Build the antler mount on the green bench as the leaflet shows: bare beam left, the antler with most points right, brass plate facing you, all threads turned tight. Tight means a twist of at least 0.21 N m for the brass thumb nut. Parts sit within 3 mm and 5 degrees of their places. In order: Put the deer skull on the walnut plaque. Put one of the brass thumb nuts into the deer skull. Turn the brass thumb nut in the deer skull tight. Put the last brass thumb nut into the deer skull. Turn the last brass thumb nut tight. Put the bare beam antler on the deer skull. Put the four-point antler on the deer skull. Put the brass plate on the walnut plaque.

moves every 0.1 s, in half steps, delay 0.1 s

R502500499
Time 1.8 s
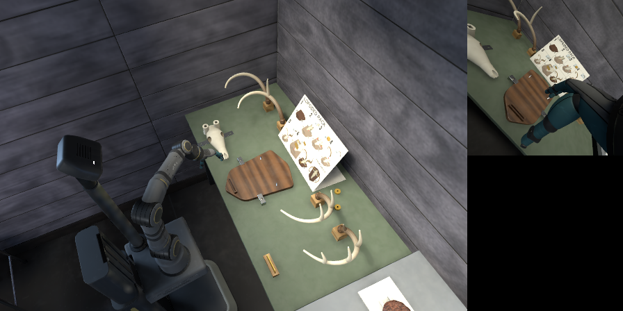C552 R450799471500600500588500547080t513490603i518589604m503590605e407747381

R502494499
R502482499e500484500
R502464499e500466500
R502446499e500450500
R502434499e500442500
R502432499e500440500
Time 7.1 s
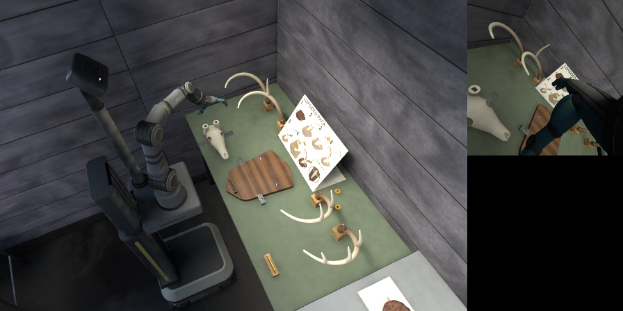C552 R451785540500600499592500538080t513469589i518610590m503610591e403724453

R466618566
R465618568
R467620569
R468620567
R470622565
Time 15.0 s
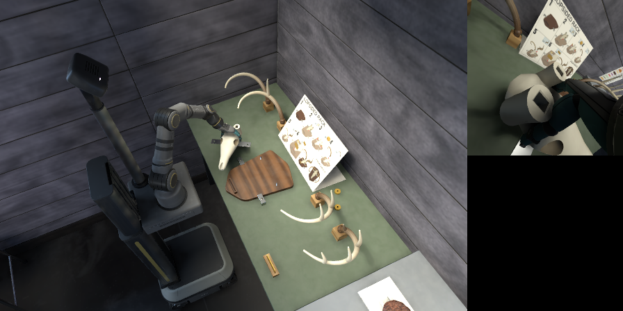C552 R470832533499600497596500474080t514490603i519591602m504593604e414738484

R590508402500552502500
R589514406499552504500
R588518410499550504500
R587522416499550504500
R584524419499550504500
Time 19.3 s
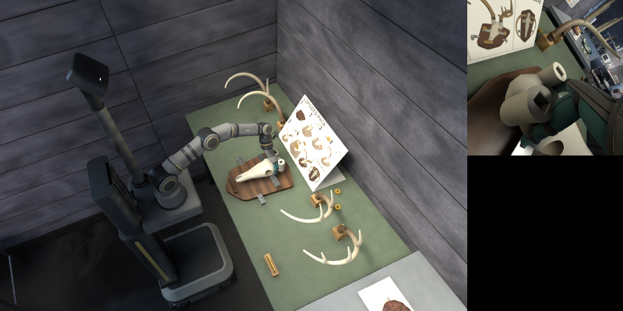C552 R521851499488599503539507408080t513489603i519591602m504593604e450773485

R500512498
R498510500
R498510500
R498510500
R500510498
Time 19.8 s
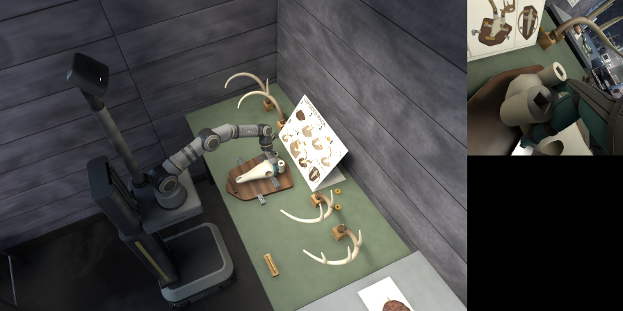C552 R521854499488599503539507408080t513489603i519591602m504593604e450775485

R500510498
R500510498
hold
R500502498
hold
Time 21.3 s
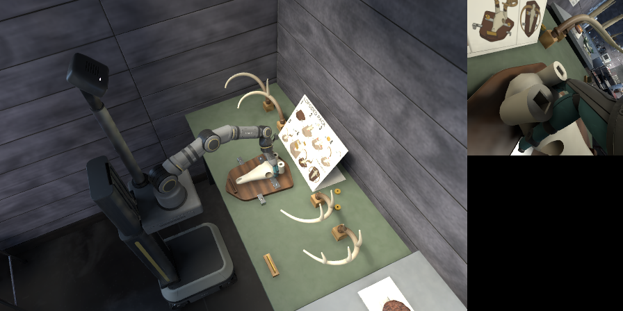C552 R521856499488599503539507408080t514485601i519595600m504597602e451777485

Rt500480481m500511490
Rt499489489i499505497
Rt499493493i500502499
Rt499498498
hold
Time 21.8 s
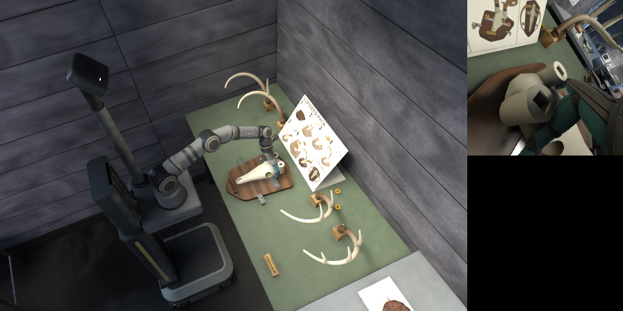C552 R521856499488599503539507408080t513468589i518610590m504610590e451777485

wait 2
R500462500
R500426500
R500394500
R500388498
R500414498
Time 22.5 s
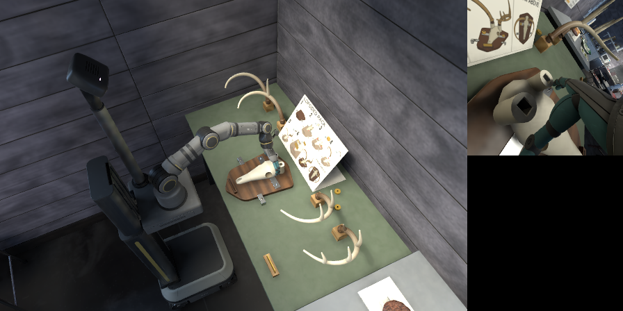C552 R521846499488599503539507408080t513468589i518610590m504611590e450772485

R501448496
hold
hold
hold
hold
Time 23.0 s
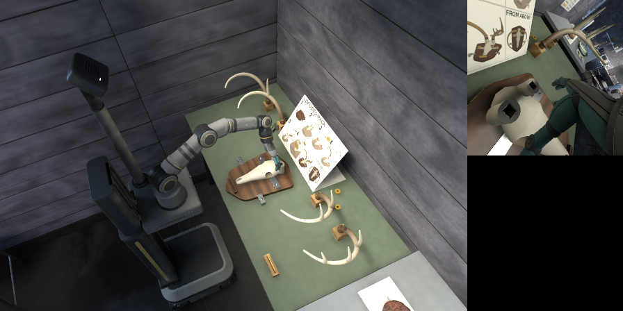C552 R521837499488599503539507408080t513468589i518610590m504611590e448766484

hold
Rt500502502i500498503m500499502
Rt500508507i501491508m500494506
Rt502515512i502484512m501487511
Rt500518512i502482511m501482512
Rt501514508m501484509
Rt499509504i501493504m501490505
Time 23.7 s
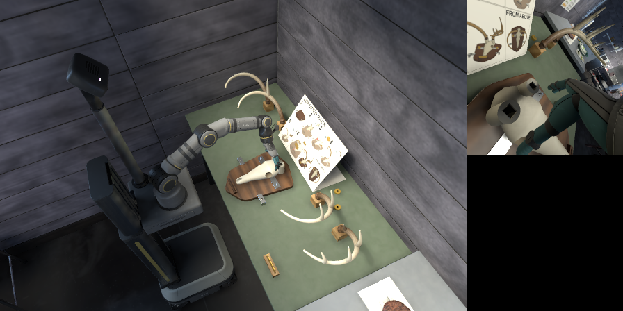C552 R521837499488599503539507408080t514481599i519597601m504600600e448766484

hold
hold
R507488475500486498500t499503501i500496501m500496500
R514478450498472498500t500508501i500493501m500491500
R520472435499460496500t500512501i500488500m500487500
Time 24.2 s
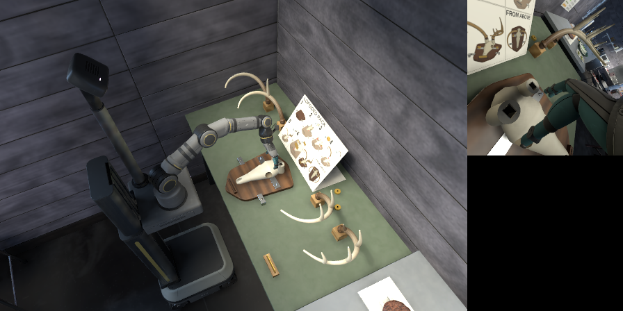C552 R522837498488599503540507409080t513490603i520587605m505589605e448766483

R520474433498456498500t500512500m500487500
R521482439498454498500t500512500m500488500
R520488445499454496500t500505500i500495499m500495500
R518494451501452496500t500506500i500495500m500495500e487452463
R517498457501452496500t500502500i500499500m500499500e490458461
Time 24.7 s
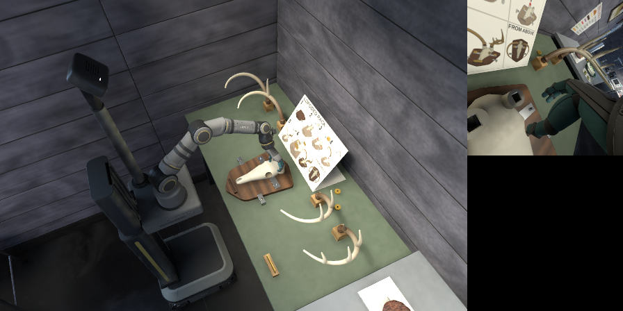C552 R525833487490599499564506423055t513506604i520574605m505572605e445753478

R518502461503452496500t500512499i500496500m500494499
R519506467503454496500t500502500i500498500m500498500
R518510473505454497500t500511500i499493500m500495500
R517512477505456497500t500497500i500499500m500501501
R513508484503468496500
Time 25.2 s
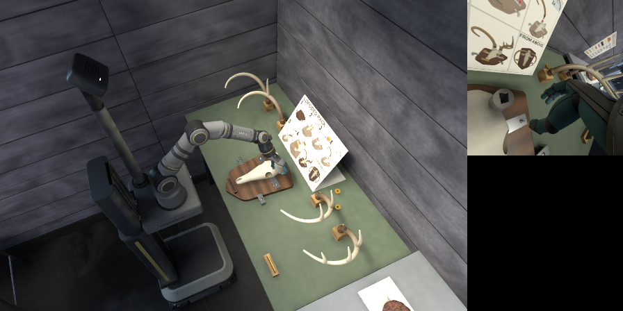C552 R529834479493600498585505447042t513513604i520568605m505568605e443747471

R508506491
R503502496
hold
hold
hold
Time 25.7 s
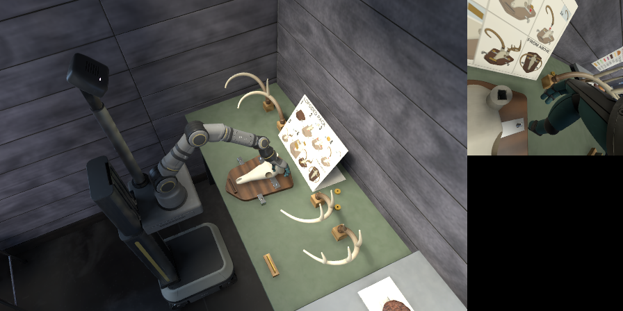C552 R531835477495600498591504460046t513510604i520568605m505569605e444746469

hold
B505496500
B514489500
B524480501
B534473501
B542466502
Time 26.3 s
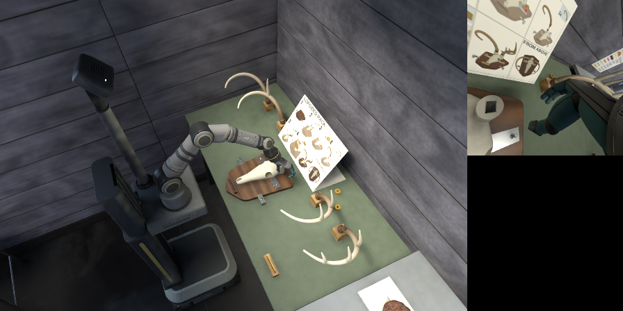C552 R538835475495600498591504460046t513510604i520568605m505569605e450746467

B548461502
B551458502
B553456502
B553456502
B551458502
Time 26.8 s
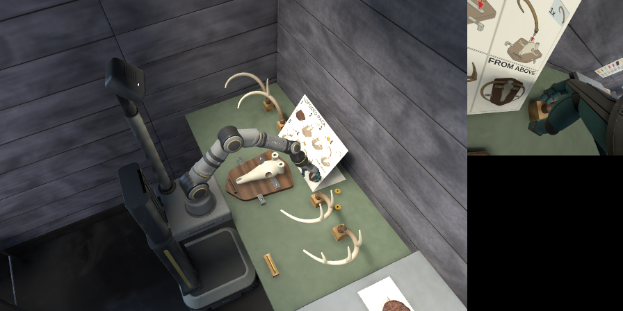C552 R572835466495600498592504460046t513510604i520568605m505569605e485746457

B547463501
B540468501
B531475501
B521482501
B511491500
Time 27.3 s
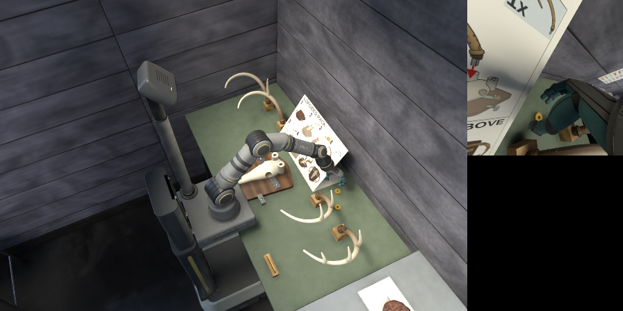C552 R595835460495600498592504461046t513510604i520568605m505569605e506746451

hold
hold
hold
hold
R506508493502486500500
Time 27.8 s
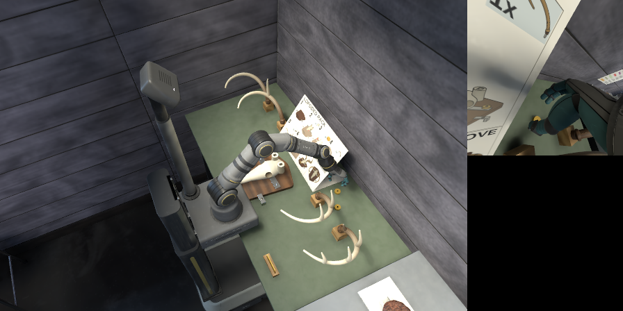C552 R596835460495600498592504461046t513510604i520568605m505569605e509746450

R510514490504474499500
R515520489504462499500
R516524493504456499500
R516526500504454499500
R515526505504454499500
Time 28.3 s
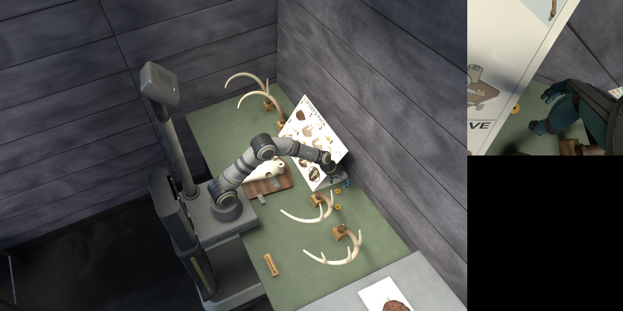C552 R598838459495600499598504479046t513510604i520568605m505569605e511746446

R514528509505454497500
R513528513503454497500
R511530515503454497500
R510532519501456496500
R509546516503460495500
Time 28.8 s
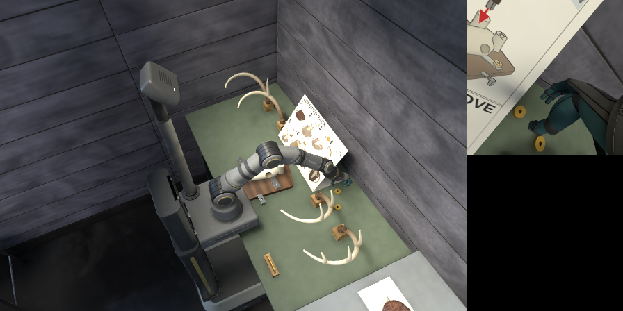C552 R601843461497600499599503510046t513510604i520568605m505569605e516748438

R507556516503466495500
R504550511503478497500
hold
hold
R500504500
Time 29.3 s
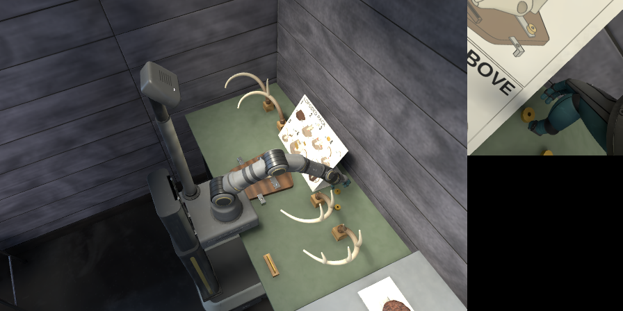C552 R602852464500600500596500527046t513510604i520568605m505569605e521754433

hold
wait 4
R502500500
hold
hold
hold
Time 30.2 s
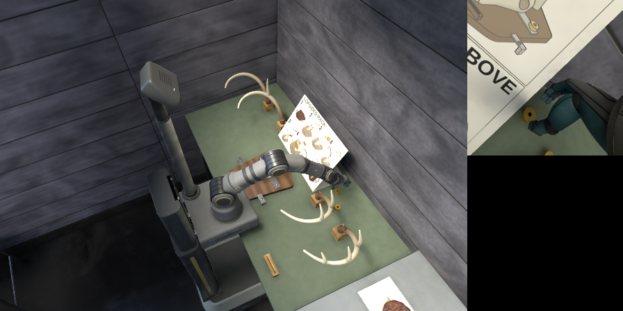C552 R602852464500600500596500527046t513510604i520568605m505569605e522755433

hold
R500520498
R500540498
R502552498
R502548500
R502542498
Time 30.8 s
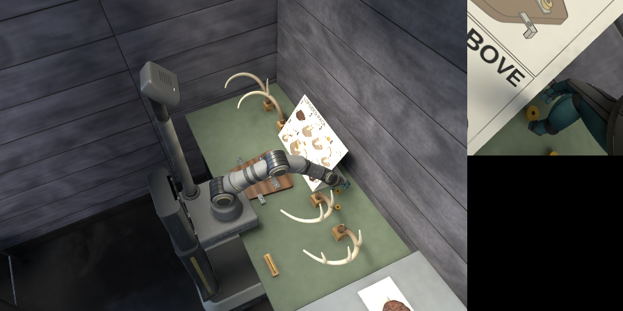C552 R602857464499600500596500527046t513510604i520568605m505569605e523757435

R500536500
R500524500
hold
hold
hold
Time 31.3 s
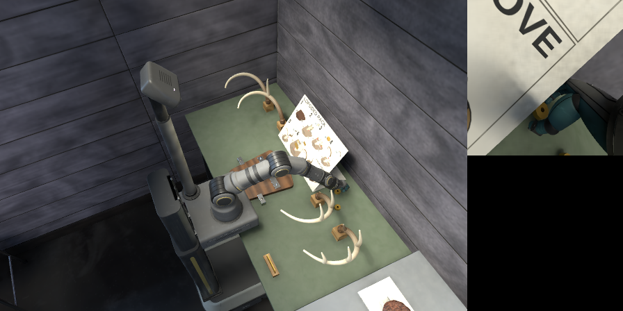C552 R602863464500600500596500527046t513510604i520568605m505569605e525761437

hold
Rt500505500i500495500m500495500
hold
Rt500505500i500495500m500495500
Rt500504500i500495500m500495500
Rt500504500i500495500m500495500
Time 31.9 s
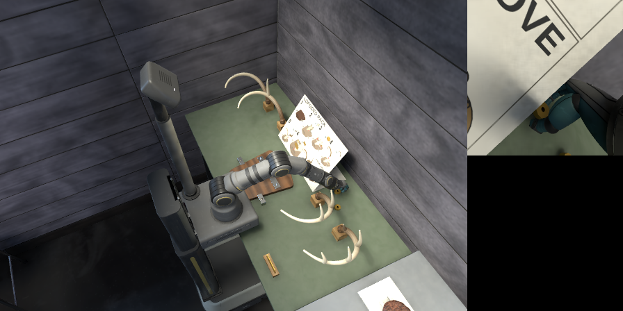C552 R602863464500600500596500527037t513514604i520564605m505564605e525761437

Ri500495500m500495500
Rt500504500i500495500m500495500
Ri500495500m500495500
Rt500504500i500495500m500494500
Rt500499500i500497500m500499500
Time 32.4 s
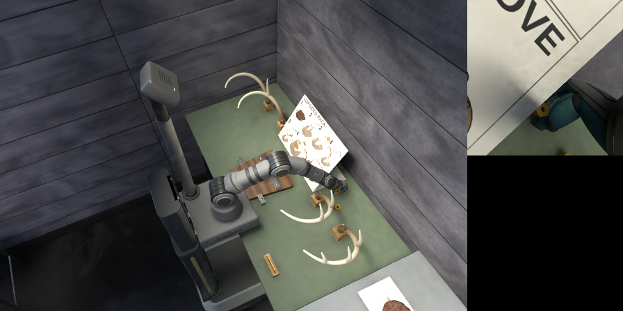C552 R602863464500600500596500527026t513519604i520557605m505557606e525761437

Rt500506499i499498499m500497498
Rt501513497i499496498m500495497
Rt501518496i499493498m500493497
hold
Ri499492498m500492497
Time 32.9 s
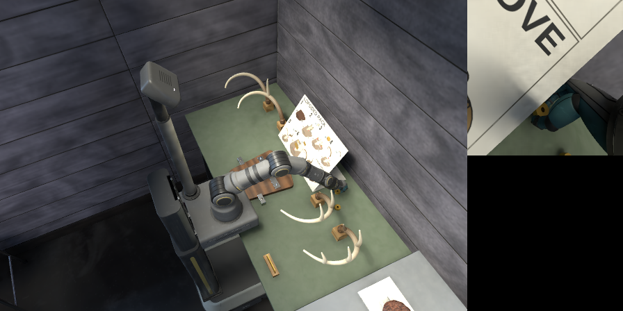C552 R602863464500600500596500527023t513520604i520555605m505556605e525761437

hold
hold
R500456498
R500414498
R502374498
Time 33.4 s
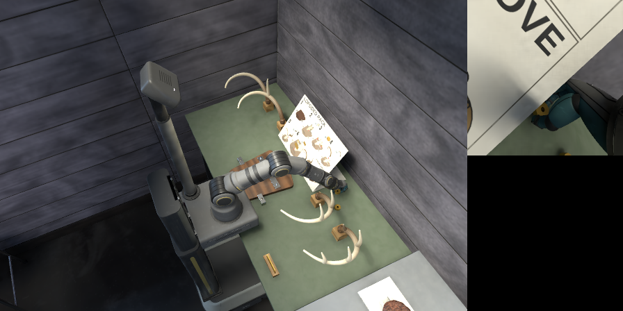C552 R602863464500600500596500527022t513520604i520555605m506556605e525761437

R496362499500502500500
R473372492496512501500
R444390486491526502500
R409418484489536504500
R384440487489542506500e393418560
